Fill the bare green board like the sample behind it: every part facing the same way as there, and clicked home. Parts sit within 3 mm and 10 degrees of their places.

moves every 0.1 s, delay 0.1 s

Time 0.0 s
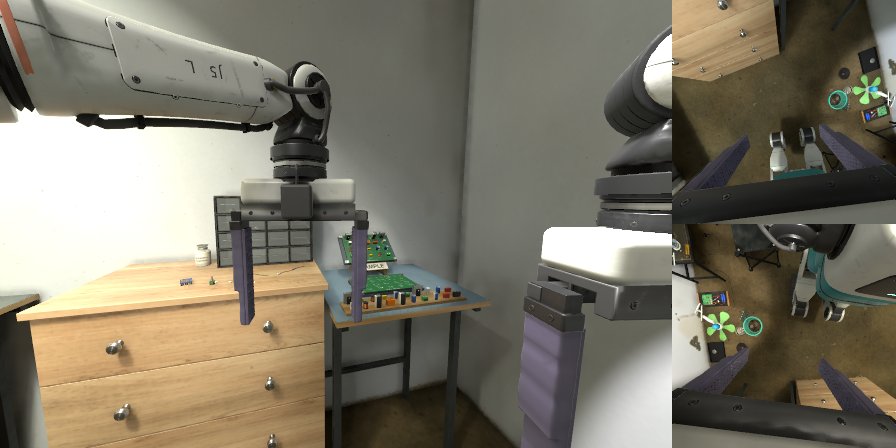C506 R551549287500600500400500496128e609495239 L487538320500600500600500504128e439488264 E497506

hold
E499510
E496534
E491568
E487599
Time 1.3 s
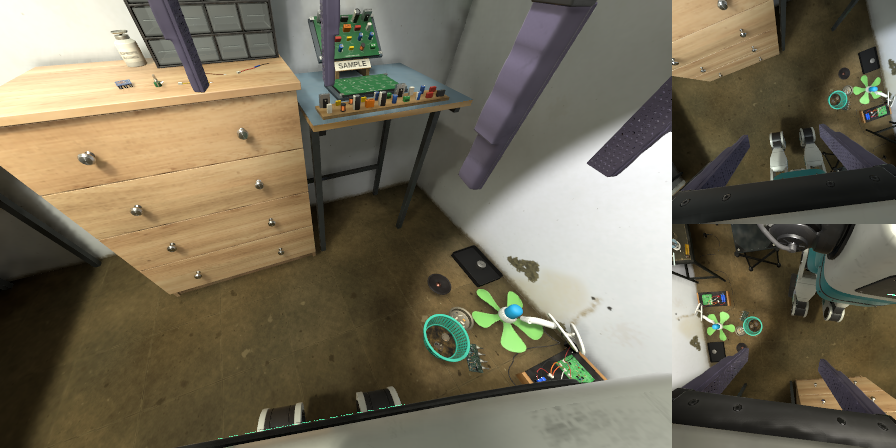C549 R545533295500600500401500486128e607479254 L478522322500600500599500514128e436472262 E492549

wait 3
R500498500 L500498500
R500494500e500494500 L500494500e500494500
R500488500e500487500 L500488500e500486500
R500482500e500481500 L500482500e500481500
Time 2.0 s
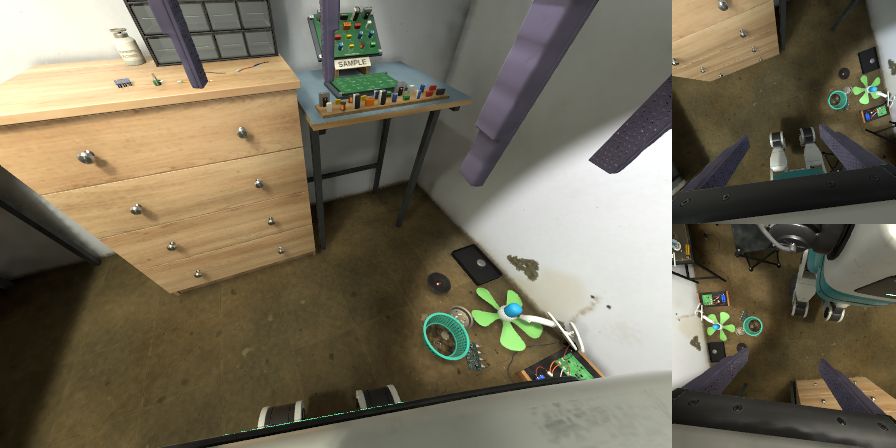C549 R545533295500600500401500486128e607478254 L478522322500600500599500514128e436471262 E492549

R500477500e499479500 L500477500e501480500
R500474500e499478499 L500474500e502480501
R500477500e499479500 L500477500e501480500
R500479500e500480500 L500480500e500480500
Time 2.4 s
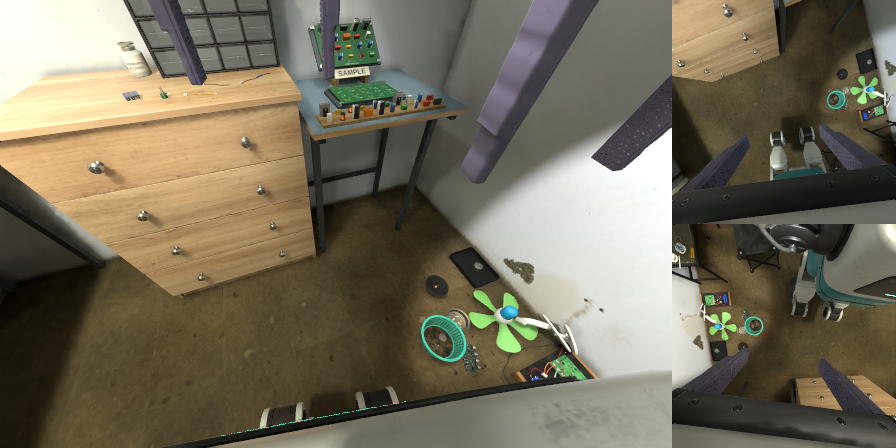C549 R545531295500600500401500486128e606478254 L478520322500600500599500514128e437471262 E492549

R500480500e500480500 L500480500e500480500
R500480500e500480500 L500479500e500480500
R500481500e500480500 L500481500e499480500
R500481500e500480500 L500481500e499480500
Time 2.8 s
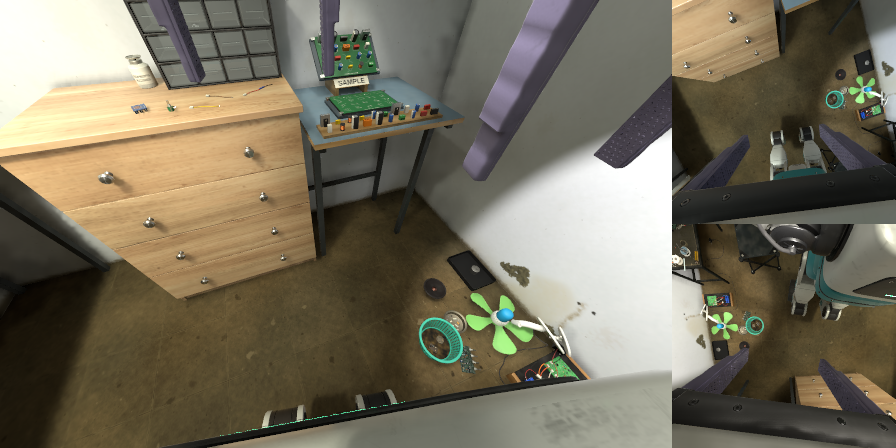C549 R545531295500600500401500486128e606478254 L478520322500600500599500514128e437471262 E492549

R500480500e500480500 L500480500e500480500
R500480500e500480500 L500480500e500480500
R500480500e500480500 L500480500e500480500
R500481500e500480500 L500481500e500480500
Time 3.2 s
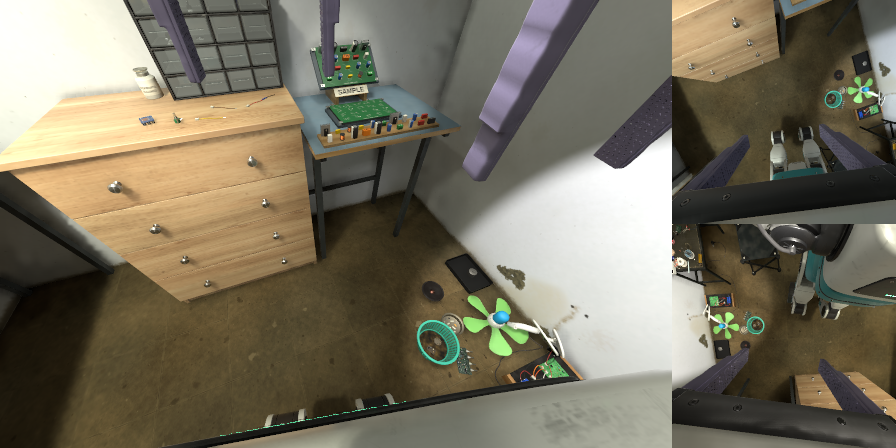C549 R545531295500600500401500486128e606478254 L478520322500600500599500514128e436471262 E492549

R500481500e500480500 L500481500e500480500
R500481500e500480501 L500481500e500480500
R500482500e501481501 L500482500e499480500
R500486500e502482501 L500486500e498480500
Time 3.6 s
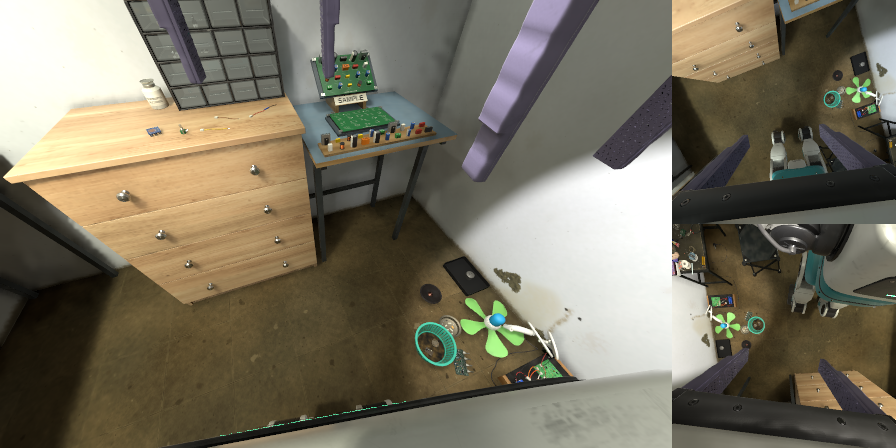C549 R545532295500600500401500486128e607478254 L478521322500600500599500514128e436471262 E492549

R500492500e501488501 L500492500e498486500
hold
hold
hold
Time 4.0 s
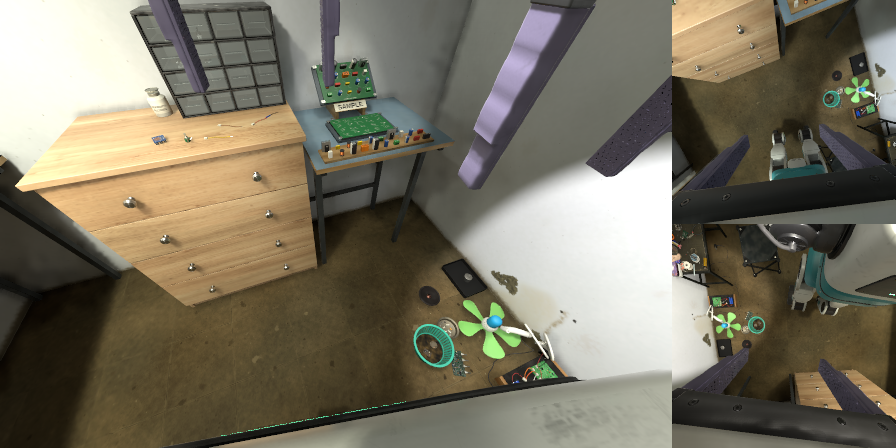C549 R545533295500600500401500486128e607479254 L478523322500600500599500514128e436472262 E492549

hold
hold
L499500500
L497503499499501499500
L493508497497501499500
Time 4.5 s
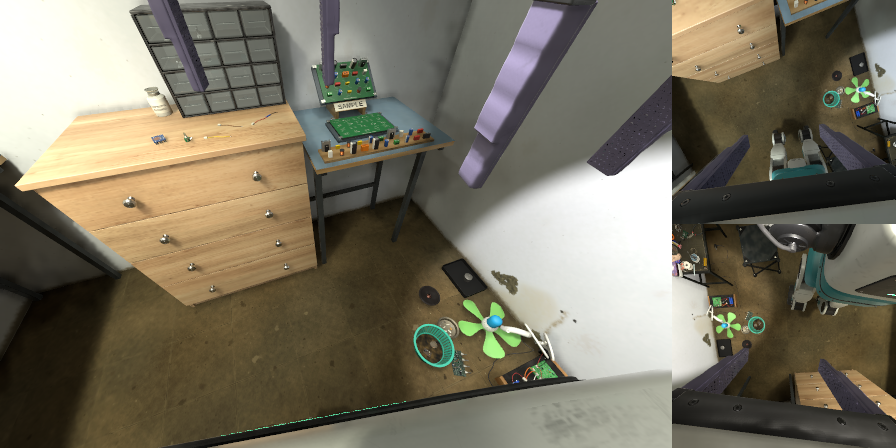C549 R545533295500600500401500486128e607479254 L477523322500600500599500514128e435472262 E492549

L489512495495502498500e483508509
L485516494493503498500e475512512
L481520492493503497500e470514512
L479522490493504496500e465517511
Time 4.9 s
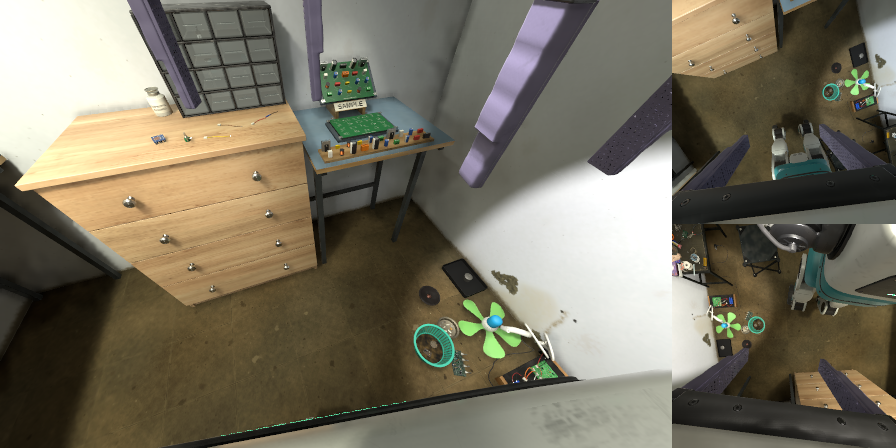C549 R545533295500600500401500486128e607479254 L472529320503600492599498510128e425477266 E492549

L476524488492505496500e462522511
L473526487492505496500e459526510
L471528486494505495500e455531507
L469529485495505495500e454535503
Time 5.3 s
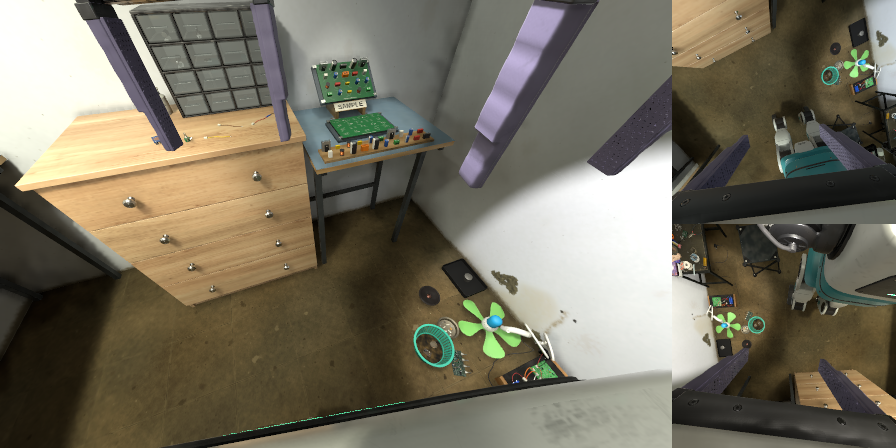C549 R545533295500600500401500486128e607479254 L461540314508598481600492504128e406488270 E492549

L466529484497505495500e453539498
L465529484499504495500e454541493
L463528484500502496500e456542487
L462528483502500497500e459542481
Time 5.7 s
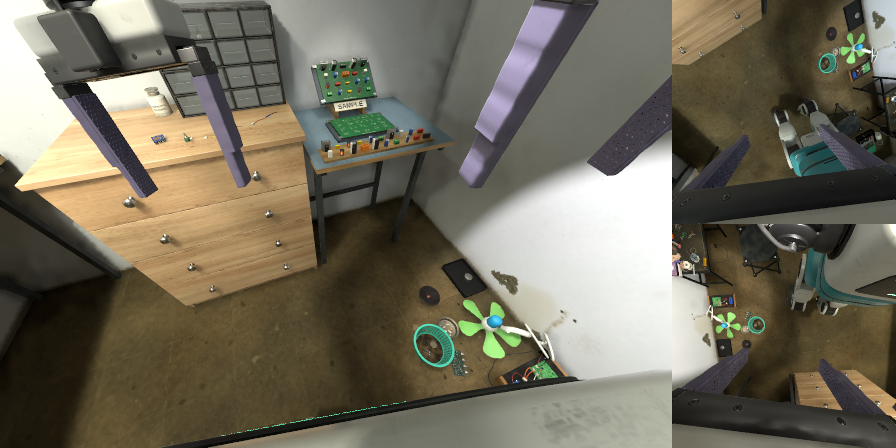C549 R545533295500600500401500486128e607479254 L446553307515596477599484498128e386506266 E492549

L462528482503499499500e462540474
L461526482504498500500e467537470
L461524482505496502500e471535467
L462522481506495503500e476531465
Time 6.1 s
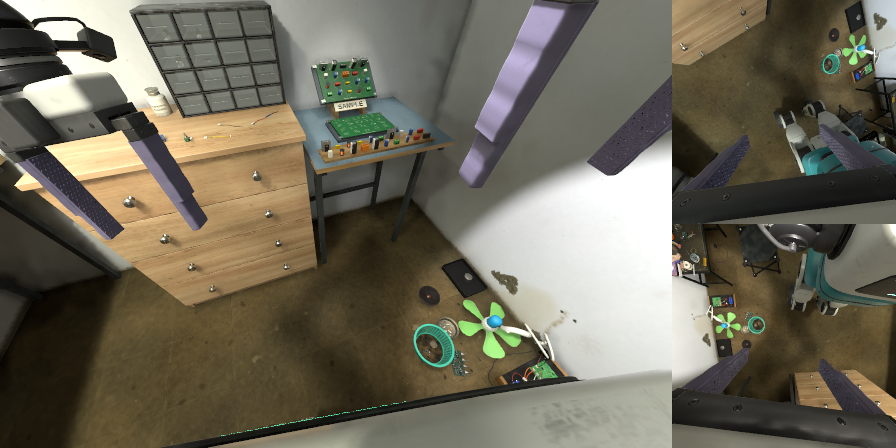C549 R545533295500600500401500486128e607479254 L429564299517597483598483499128e370522253 E492549

L464520481506495505500e480524463
L465517481505494506500e485517464
R500500500 L468514482504494506500e488515466
L472512483504495506500e492511470
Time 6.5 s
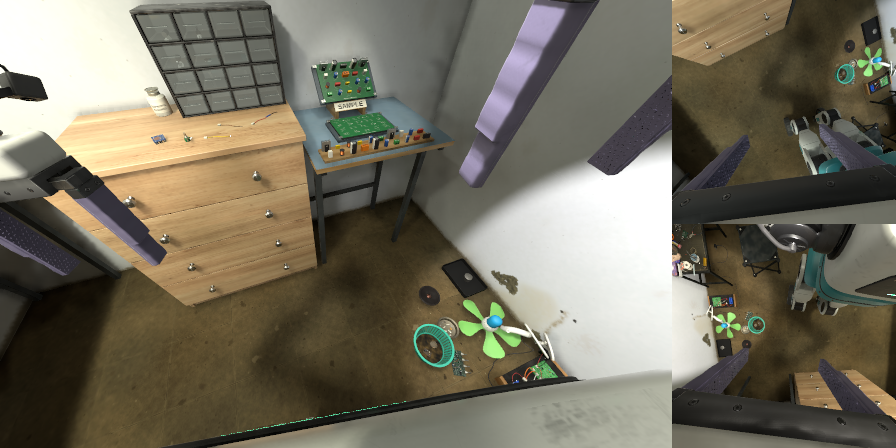C549 R545533295500600500401500486128e607479254 L413573291511599494599489507128e363531237 E492549

L476509484503496507500e494507474
L480506487503496506500e496505479
L485504490502497505500e498503484
L490503493501498503500e499501490
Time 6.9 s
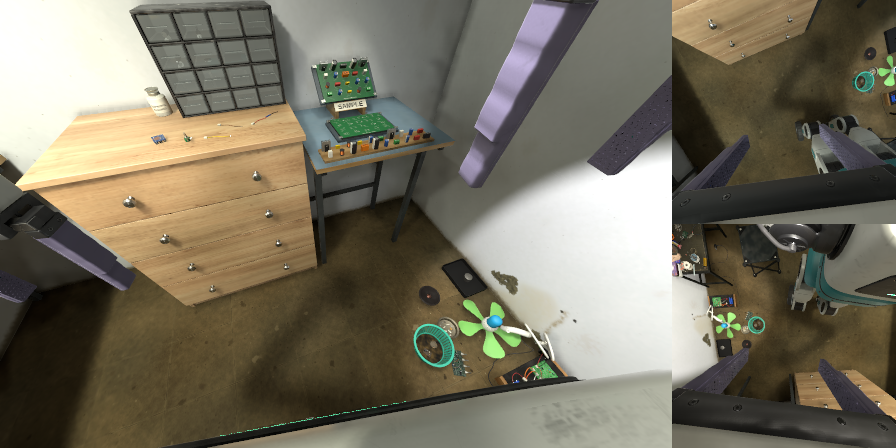C549 R545533295500600500401500486128e607479254 L403577285502600500599498513128e361534226 E492549

L495501496e499502495
hold
hold
hold
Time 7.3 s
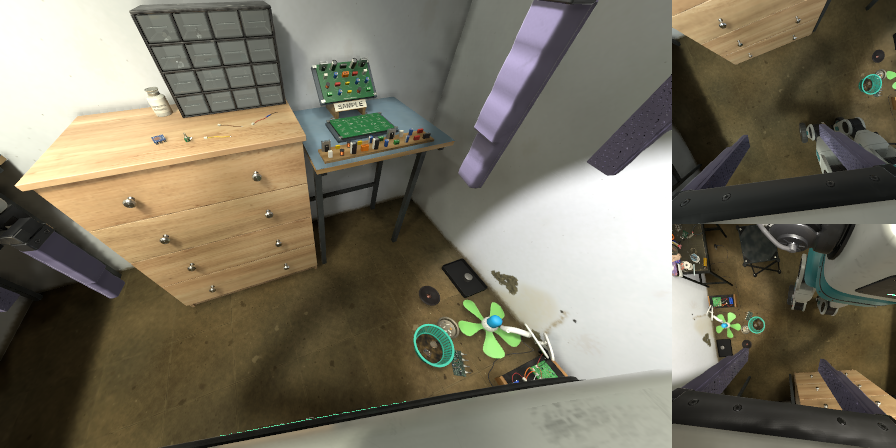C549 R545533295500600500401500486128e607479254 L402577283500600500599500514128e361535225 E492549

hold
R502500501
R506499503501502500500
R510499505502504501500e506503493
R515499506502505502500e508505490
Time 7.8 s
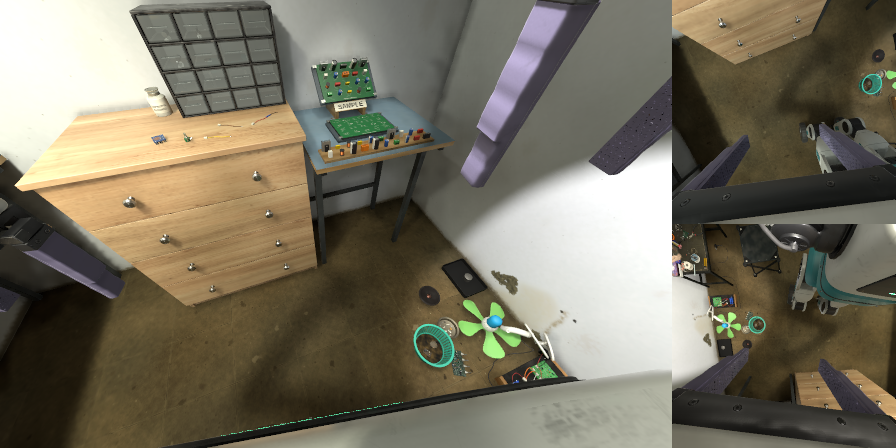C549 R547533296500600501401500488128e609480253 L402577283501600500599499514128e361534225 E492549

R519500507502506502500e511507488
R524500509503507502500e512509487
R528501510503508502500e514511486
R531503509503509502500e516514485
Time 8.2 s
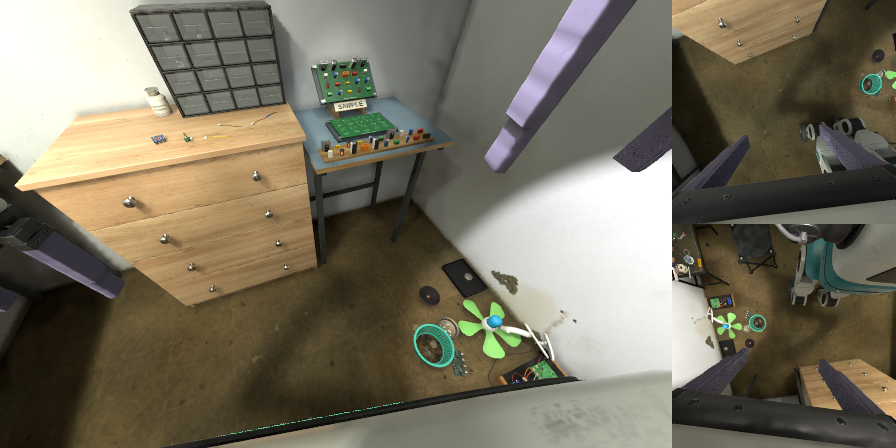C549 R556533300496600505400496498128e614484247 L402577283501600500599499514128e361534225 E492549

R534505509503510503500e517517484
R536508509503510503500e518520484
R536511508502509504500e518523485 L500500500500500501500
R535515506501509504500e518526487
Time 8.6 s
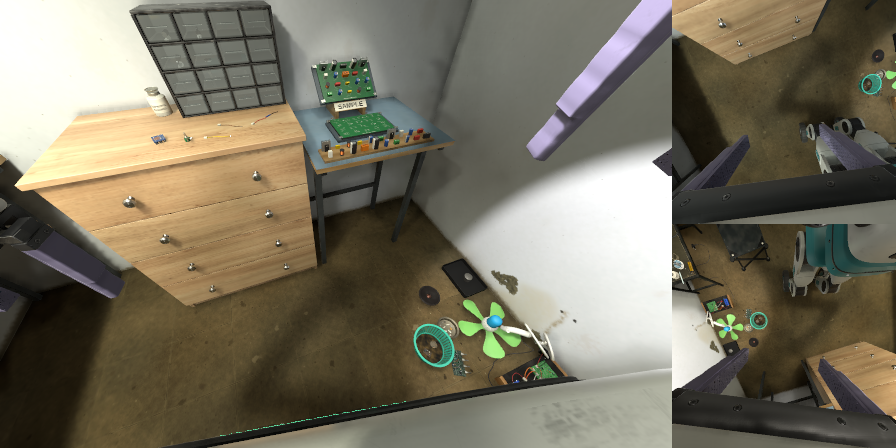C549 R571536304492599510401490512128e622494240 L402577283501600500599499514128e361535225 E492549

R534520506501508504500e518529489
R530524506500507504500e516530492
R526528505499506504500e515533495
R521531506499504504500e513534499
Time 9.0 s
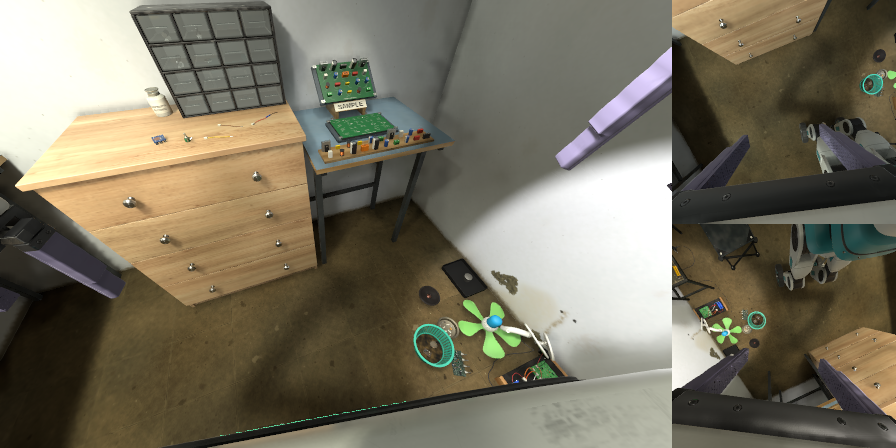C549 R585545306485598512404482523128e630508237 L402577283500600500599500514128e361534225 E492549

R515534507498502504500e511534504
R509536507497500503500e508533510
R503536508497498502500e506532513
R497535510497496501500e504531518
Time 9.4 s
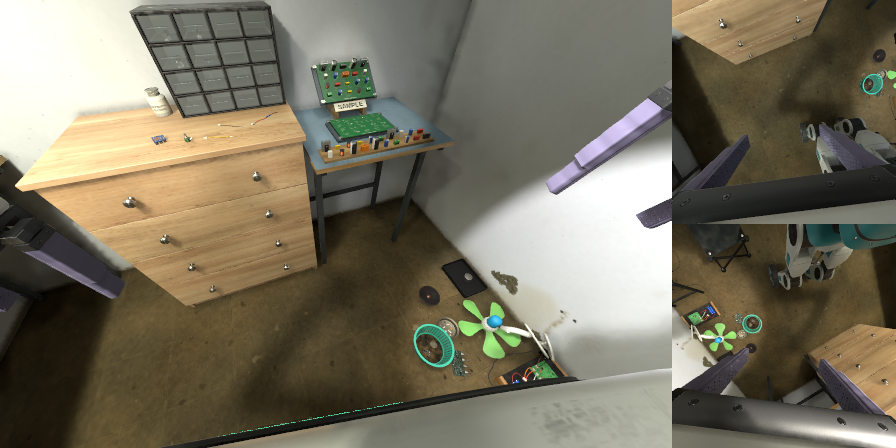C549 R591560309478597508406477525128e634523240 L402577283500600500599500514128e361534225 E492549

R492533511498495500500e502529522
R488531511498493499500e499526523
R485528511498492498500e497523525
R484526511498492497500
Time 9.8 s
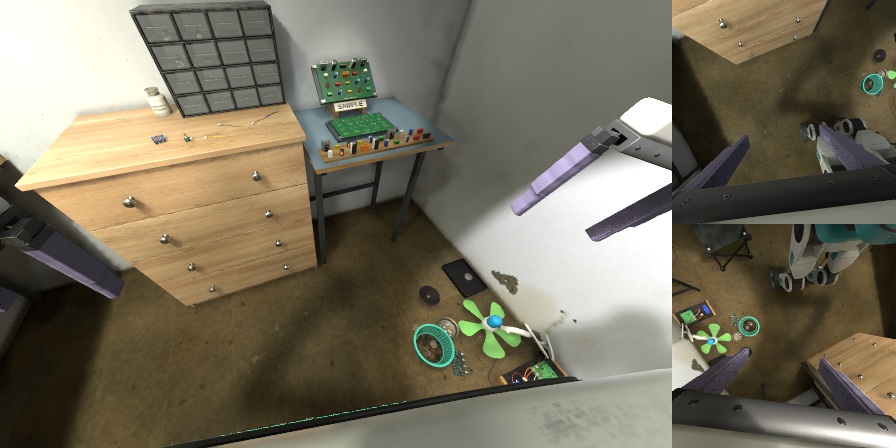C549 R587574314478597503404478517128e634534251 L402577283500600500599500514128e361534225 E492549

R483522512499491496500
R483519511500491495500
R485516511501491495500e492505523
R486513510501491494500e495486517
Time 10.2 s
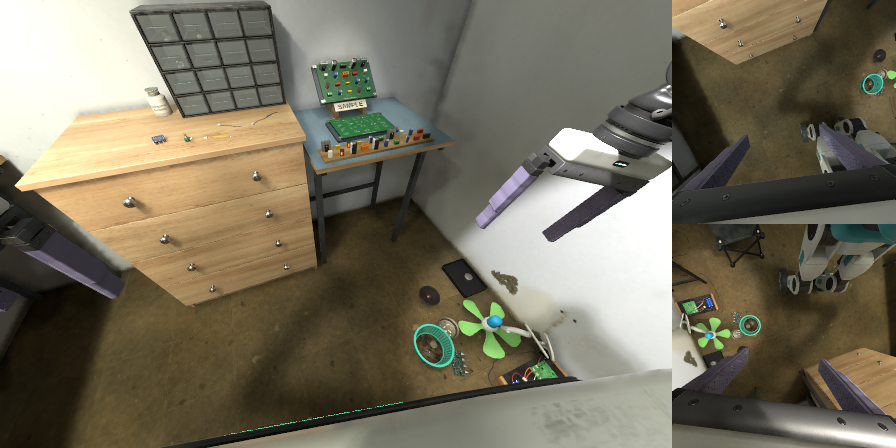C549 R579584319484599498401484505128e630543263 L402577283500600500599500514128e361535225 E492549

R488509510501492494500e495483517
R490508509501493494500e494490516
R492507507501494495500e493497515
R494505506501494495500e494497513
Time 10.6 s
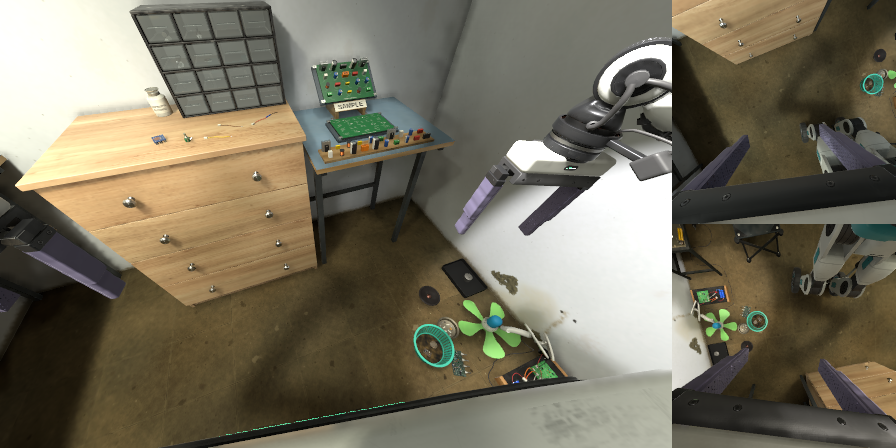C549 R574588323493600498400493493128e627538270 L402577283500600500599500514128e361534225 E492549

R496504505502495496500
R496502504501497497500
R498501502501498498500
R499500501
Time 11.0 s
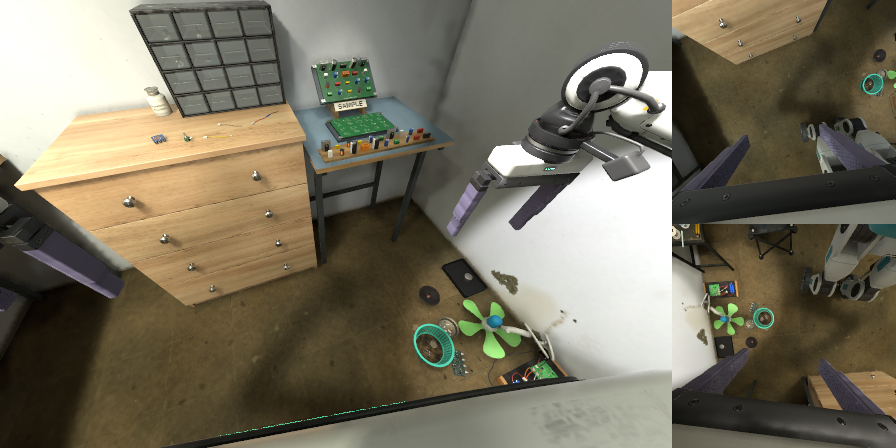C549 R572589325499600500401499486128e625538274 L402577283500600500599500514128e361534225 E492549

hold
hold
hold
B503500498
B508500495
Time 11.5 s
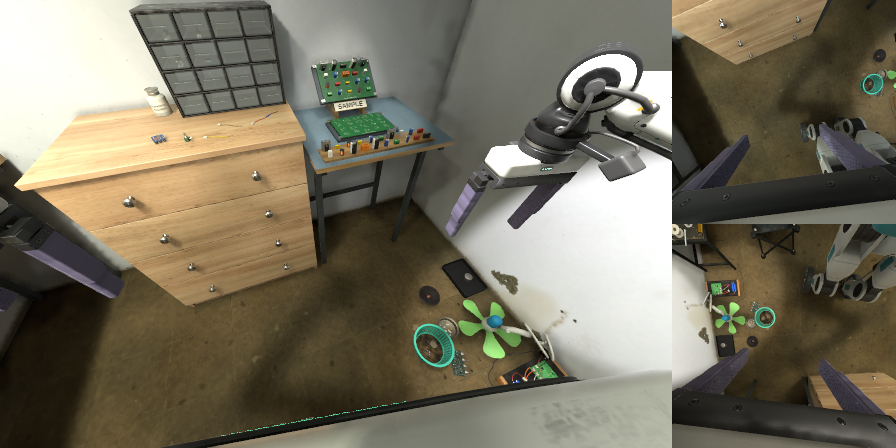C549 R572589325500600500401500486128e625538274 L402577283500600500599500514128e361534226 E492549

R500501501 B515500491
B522500486
B529499482
B535499479
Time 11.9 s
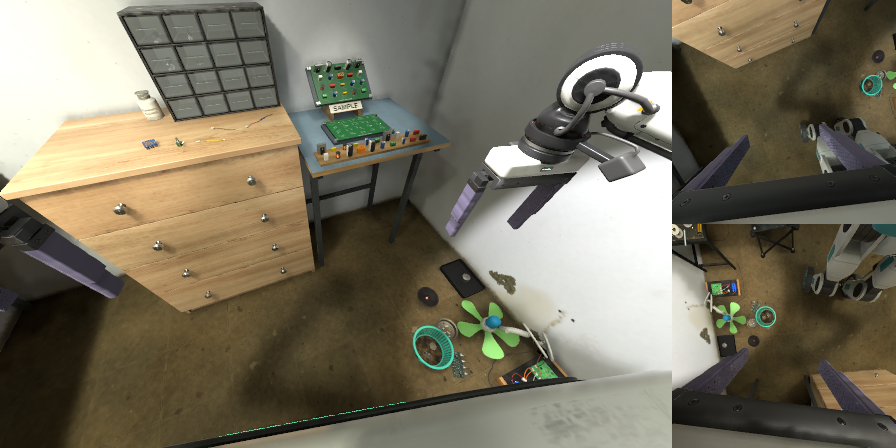C549 R572589325500600500401500486128e625538275 L402577283500600500599500514128e361535228 E492549

B541499475
B546499471
B551499468
R501500500 L500500501 B556498465
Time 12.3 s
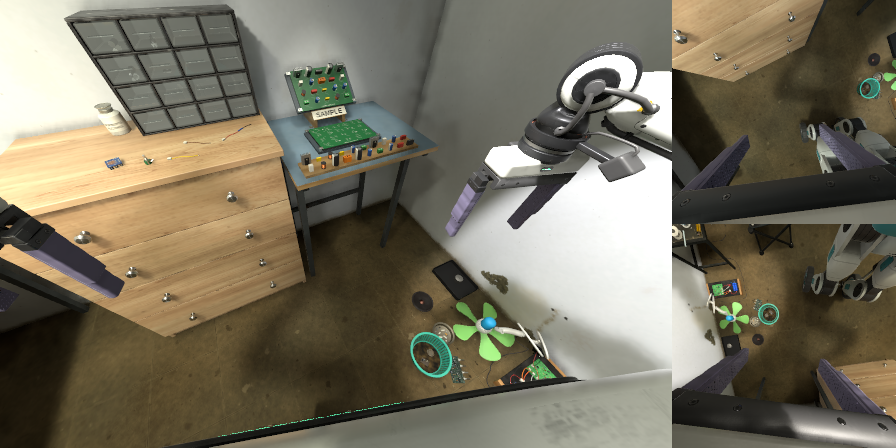C549 R572589325500600500401500486128e625538275 L402577283500600500599500514128e361534230 E492549

B560498463
B563498461
B566498459
B569497457
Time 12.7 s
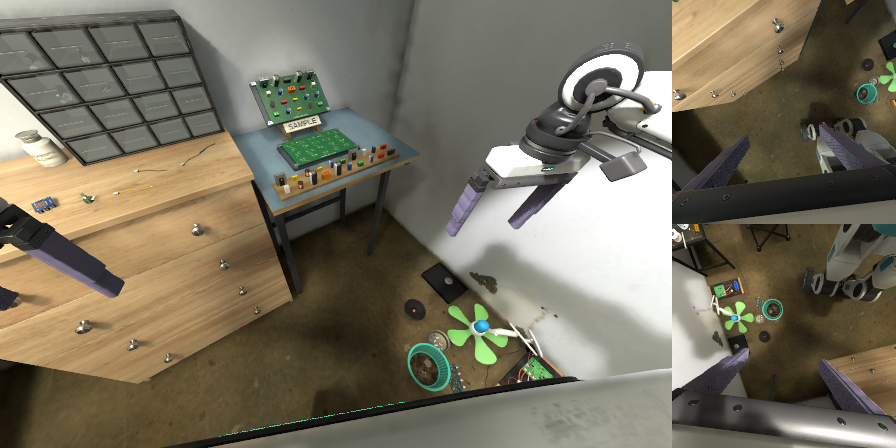C549 R572589325500600500401500486128e626538275 L402577283500600500599500514128e361534231 E492549

L501500501 B571497456
B571497455
B571497455
B571497456
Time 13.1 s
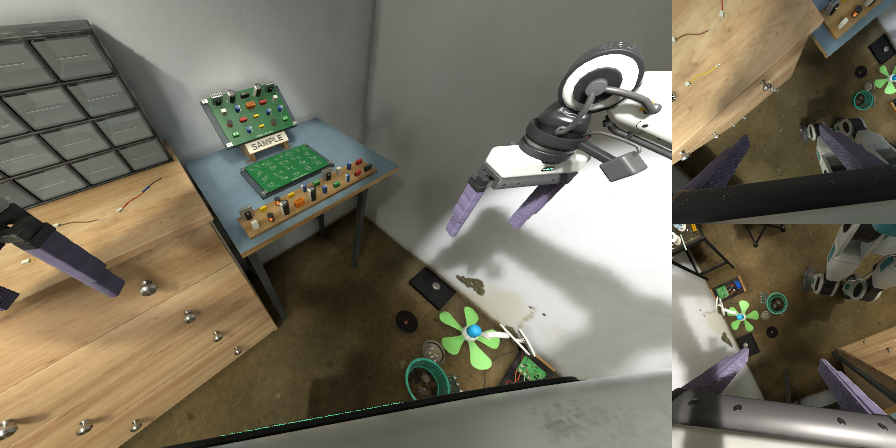C549 R572589325500600500401500486128e626538275 L402577284500600500599500514128e361534232 E492549

B571497456
B569497457
B566497458
B563498460
